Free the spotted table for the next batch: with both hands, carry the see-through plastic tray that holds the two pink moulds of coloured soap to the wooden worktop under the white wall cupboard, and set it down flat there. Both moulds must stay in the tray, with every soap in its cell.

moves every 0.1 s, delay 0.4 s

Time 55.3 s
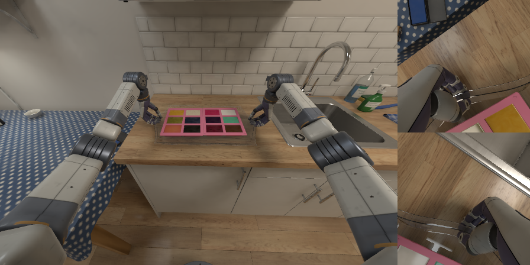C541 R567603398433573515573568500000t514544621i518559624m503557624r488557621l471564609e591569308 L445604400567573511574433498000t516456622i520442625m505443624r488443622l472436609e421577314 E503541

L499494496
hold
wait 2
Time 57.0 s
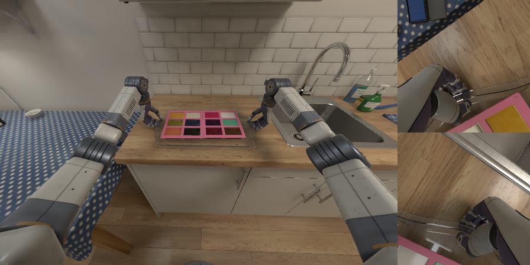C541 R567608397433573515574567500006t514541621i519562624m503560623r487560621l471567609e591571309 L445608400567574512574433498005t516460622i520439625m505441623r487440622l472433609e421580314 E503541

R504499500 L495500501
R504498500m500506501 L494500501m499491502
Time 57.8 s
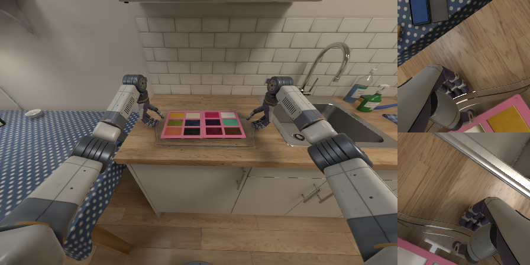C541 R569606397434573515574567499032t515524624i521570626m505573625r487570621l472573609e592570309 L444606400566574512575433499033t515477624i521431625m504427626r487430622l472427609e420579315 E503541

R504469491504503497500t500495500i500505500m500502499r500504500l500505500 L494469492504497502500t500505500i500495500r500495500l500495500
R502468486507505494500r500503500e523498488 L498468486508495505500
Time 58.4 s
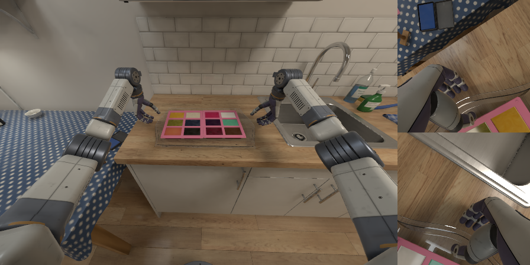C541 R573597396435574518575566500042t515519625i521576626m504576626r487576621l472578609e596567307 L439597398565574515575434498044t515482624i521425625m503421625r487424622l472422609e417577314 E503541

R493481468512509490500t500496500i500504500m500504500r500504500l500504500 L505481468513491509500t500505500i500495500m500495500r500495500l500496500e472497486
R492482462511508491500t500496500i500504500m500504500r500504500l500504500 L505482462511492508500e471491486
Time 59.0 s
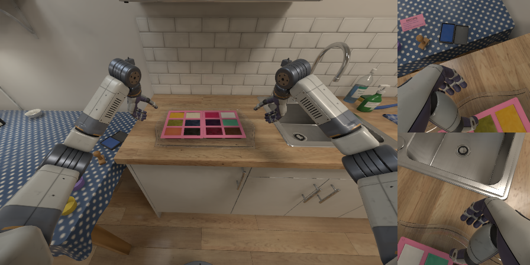C541 R572583383456577546587550499057t515511625i521583626m504582626r487583621l472586609e610570298 L440583385545577545587450498058t515489624i521417625m504417625r487416622l472414609e403580306 E503541

R499499495e504496497
hold
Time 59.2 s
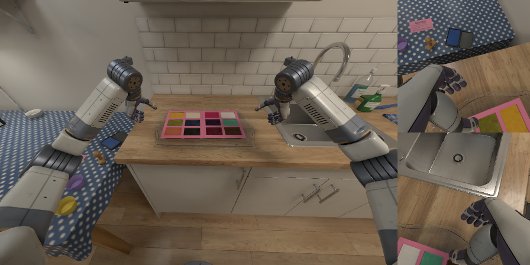C541 R571579375462576553589545498061t514509625i521585626m504585626r487585621l472589609e613570295 L441580378539576553589454499062t515492624i521415625m504415625r487414622l472412609e397577304 E503541

hold
R500500500500500500500
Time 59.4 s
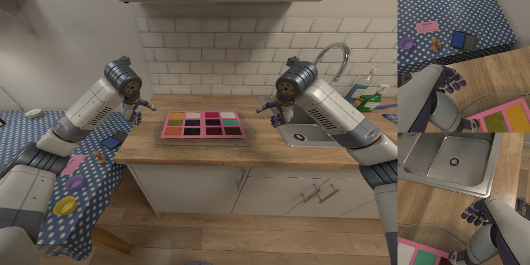C541 R570578370465576555590543498066t514507625i521588626m504588626r487588621l473588610e616569293 L441578372537575555590456500067t515494624i521413625m504412625r487412622l473411609e392573302 E503541

hold
R500500500
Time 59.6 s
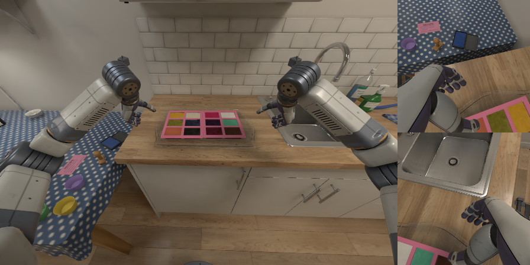C541 R570577368465576555590543498067t514506625i521588626m504588626r487589621l473587610e617568292 L441578370537575555590456499067t515494624i521412625m504412625r487412622l472410609e391572301 E503541

L501501501
L501501502
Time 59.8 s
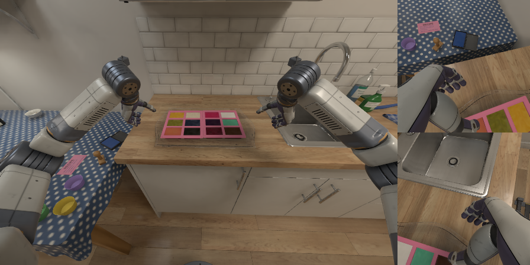C541 R570577368464576555590544498067t514506625i521588626m504588626r487589621l473587610e617568292 L441578370537575554590456499067t515494624i521412625m504412625r487412622l473410609e391572300 E503541

hold
hold
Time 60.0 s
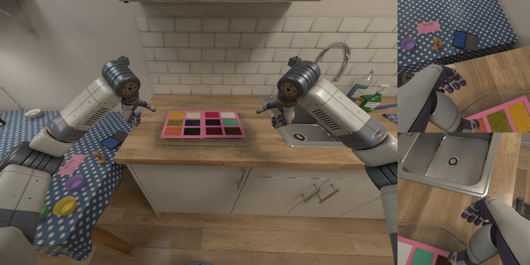C541 R570577368465576555590544498067t514506625i521588626m504588626r487589621l473587610e617568292 L441578371537575554590456499067t515494624i521412625m504412625r487412622l473410609e391572301 E503541

hold
hold
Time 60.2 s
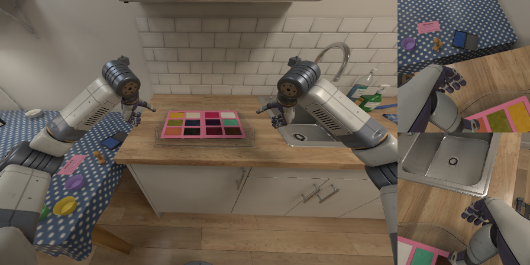C541 R570577368465576555590544498067t514506625i521588626m504588626r487589621l473587610e617568292 L441578371537575554590456499067t515494624i521412625m504412625r487412622l473410609e391572301 E503541

hold
hold
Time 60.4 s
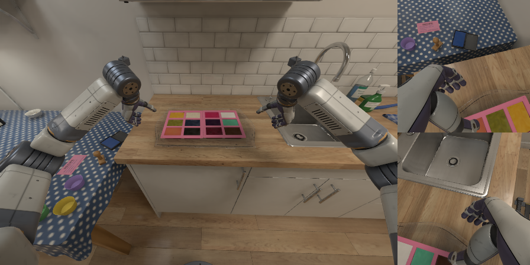C541 R570577368465576555590544498067t514506625i521588626m504588626r487589621l473587610e617568292 L442578371537575554590456499067t515494624i521412625m504412625r487412622l473410609e391572301 E503541

hold
hold
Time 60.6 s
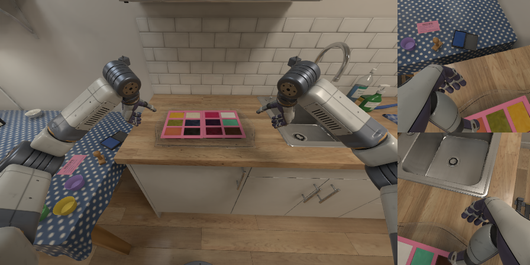C541 R570577368465576555590544498067t514506625i521588626m504588626r487589621l473587610e617568292 L442578371537575554590456499067t515494624i521412625m504412625r487412622l473410609e391572301 E503541

hold
hold
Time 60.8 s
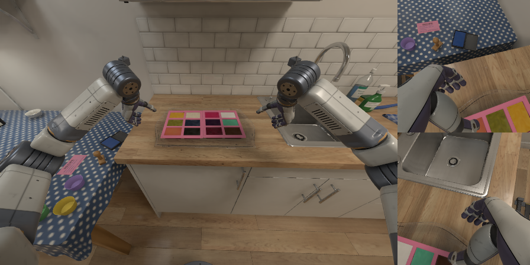C541 R570577368465576555590544498067t514506625i521588626m504588626r487589621l473587610e617568292 L442578371537575554590456499067t515494624i521412625m504412625r487412622l473410609e391572301 E503541

hold
hold
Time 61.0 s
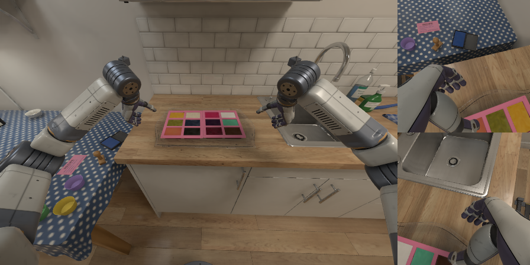C541 R570577368465576555590544498067t514506625i521588626m504588626r487589621l473587610e617568292 L442578371537575554590456499067t515494624i521412625m504412625r487412622l473410609e391572301 E503541

done
